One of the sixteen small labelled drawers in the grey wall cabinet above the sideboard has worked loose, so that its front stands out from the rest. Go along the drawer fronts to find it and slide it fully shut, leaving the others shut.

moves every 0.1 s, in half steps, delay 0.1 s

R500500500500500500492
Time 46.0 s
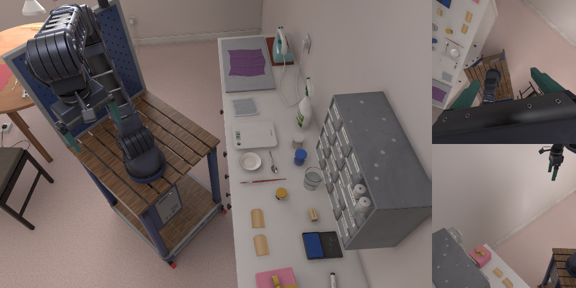C553 R418651373500600500433500426110e381643481

R514504496498498497500
R536510490498496492476
R568520482495492484500
R597528474493488476485
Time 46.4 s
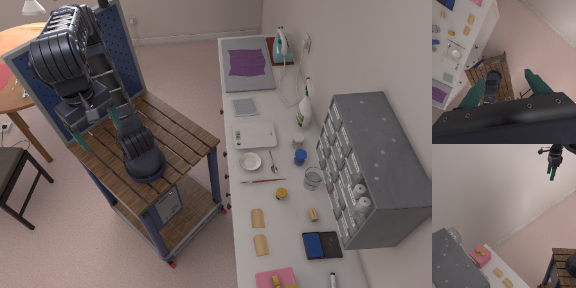C553 R424652371504600499435502424086e381643480

R618534470490486471500
R627536467488486470484
R630536468488486470500
R627536467488484470485
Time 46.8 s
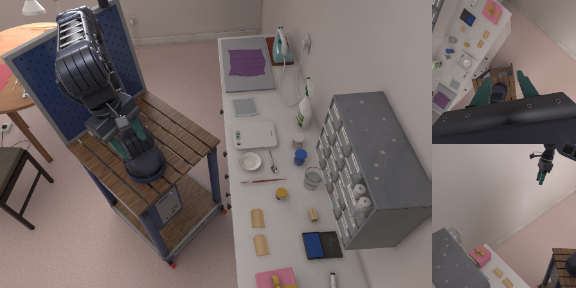C553 R445659366522597494443508419054e383643477

R628534469489484467500
R628536469489484467485
R628534469489486467500
R628534471487486468485
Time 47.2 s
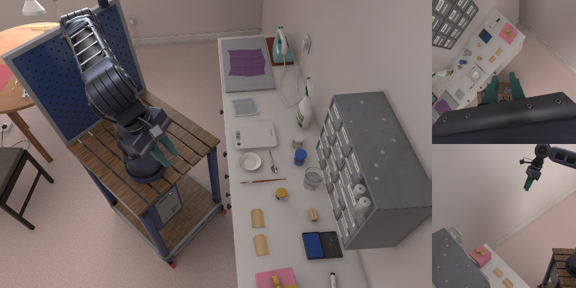C553 R468665360541591491453512413024e386642472

R628534471487486468500
R629534473488484470493
R629536473488484470500
R629534473487484468500
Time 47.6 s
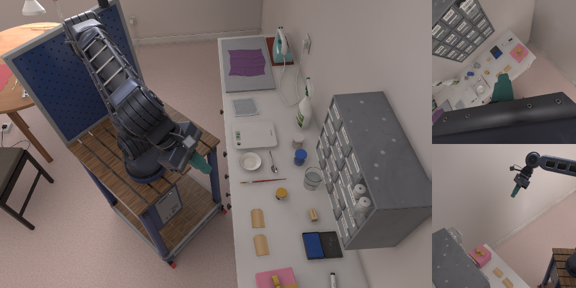C553 R491671355558581489464514408000e391642466

R628534476487484468500
R628534476489486467500
R627534479490486469500
R627534479490486469500
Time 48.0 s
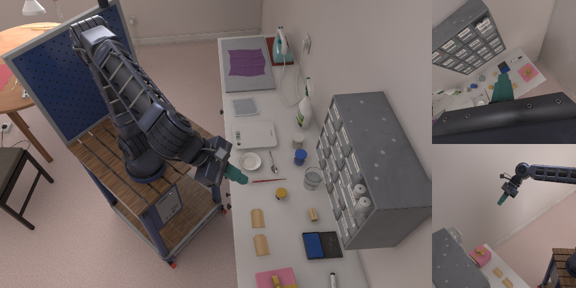C553 R514677351573568491475514404000e399642459

R628534483487484468500
R626534484487484468500
R619532488488486470500
R607530491491488473500
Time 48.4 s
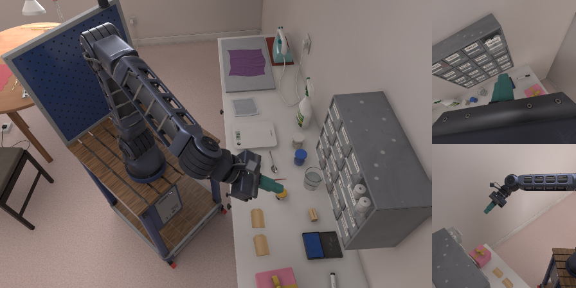C553 R536683348585552494487511401000e409644450

R586524495492490479500
R566518500494492483500
R543512502495494489500
R526506501498498492500
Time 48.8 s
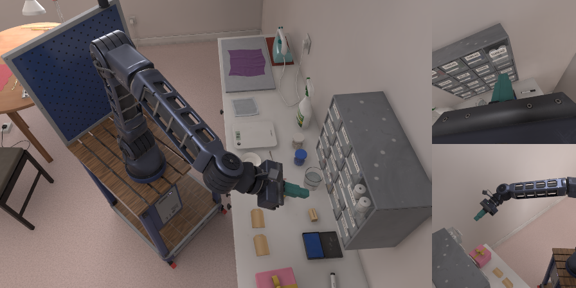C553 R549687348591542497493508401000e416646444

R513504499
R505500501
hold
hold
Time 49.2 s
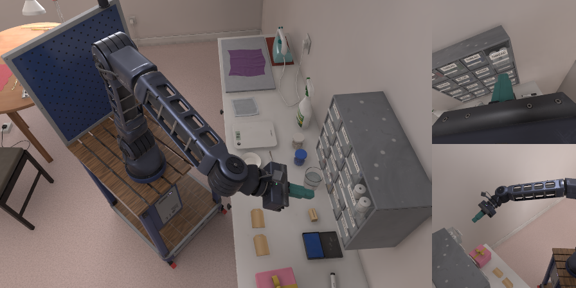C553 R551688348591541497493507400000e417646444

hold
R519508500498496492500
R540516501495490484500
R564528501493488476500
R574528502492488475500
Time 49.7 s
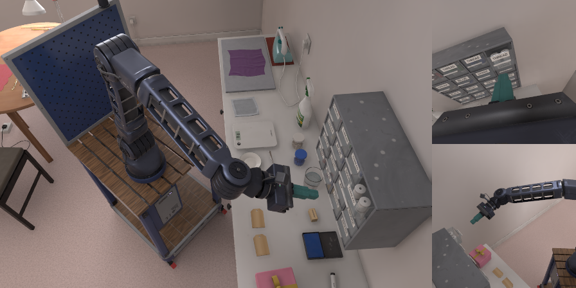C553 R557690348594533500498505400000e420647440

R577524503491490477500
R574520502493490481500
R565512503
R560508503499496494500
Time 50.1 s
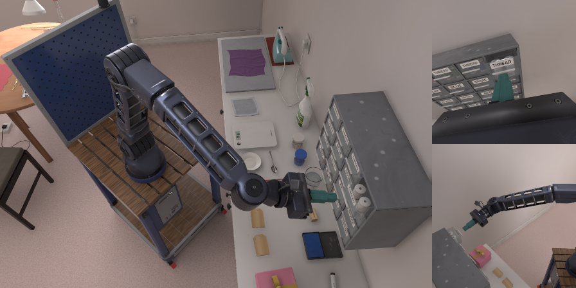C553 R570694348597522505505501400000e429651433

R554500504
R549500503499500498500
R542500503
R534500503
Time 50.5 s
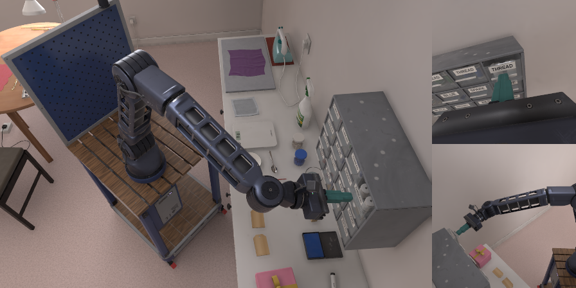C553 R579694349598521505505500400000e434653430

R527500502
R519500500
hold
R503500501
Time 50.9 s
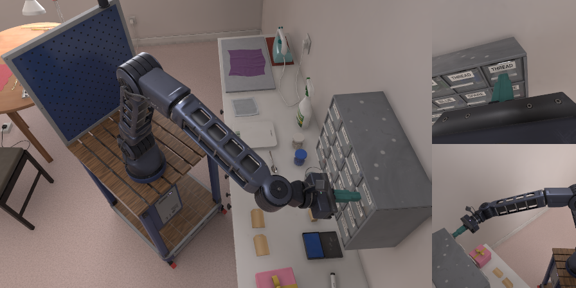C553 R583694349598521505505500400000e436654429

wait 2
R483496499
R461490498500500500540
R428482497500500500540
R409480497500500500540
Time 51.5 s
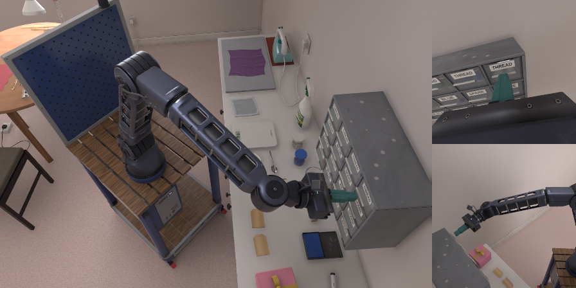C553 R577693349598521505505500400003e432653431

R404480496500500500540
R412482495500500500540
R437486496500500500540
R456490497500500500540
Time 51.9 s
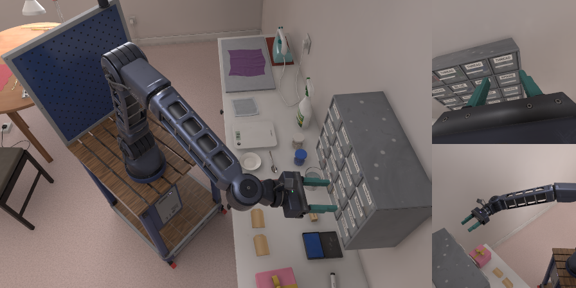C553 R561690348598520505505500400083e423649436

R480496498500498500527
R491498501
hold
R500498500
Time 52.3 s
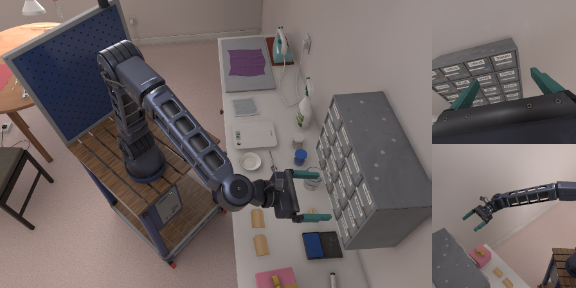C553 R559689348598520506506500400110e422648437

hold
hold
hold
hold
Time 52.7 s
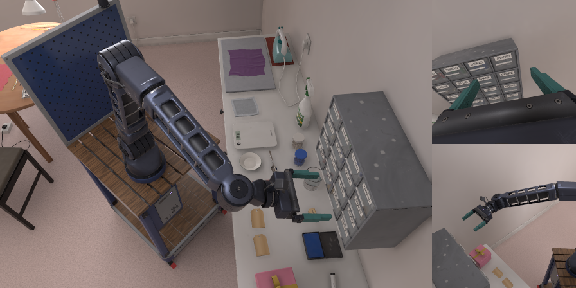C553 R559689348598520506506500400110e422648437

hold
hold
hold
hold
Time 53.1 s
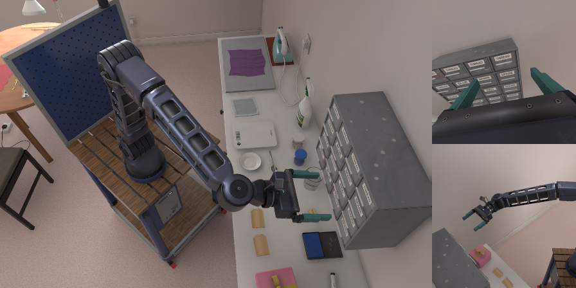C553 R559689348598520506506500400110e422648437

hold
hold
hold
hold
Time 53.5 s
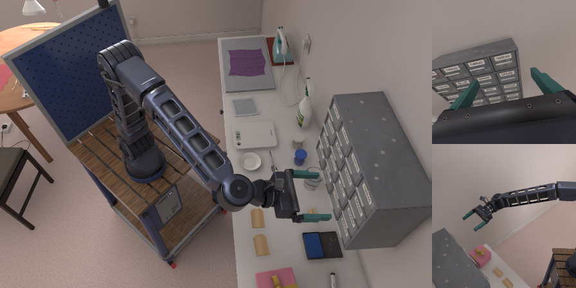C553 R559689348598520506506500400110e422648437

done
